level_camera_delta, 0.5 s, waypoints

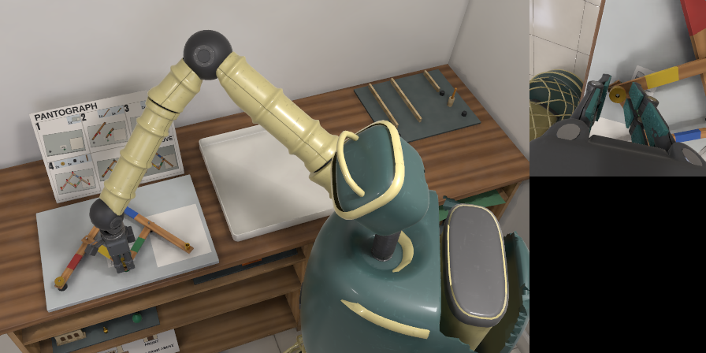R -392 1430 843, 0 100 0, -37 0 93, 34. Base. Camera 1497, 1 78 63, 100 -1 0

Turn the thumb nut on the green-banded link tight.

R501501500500377500500 B500500500
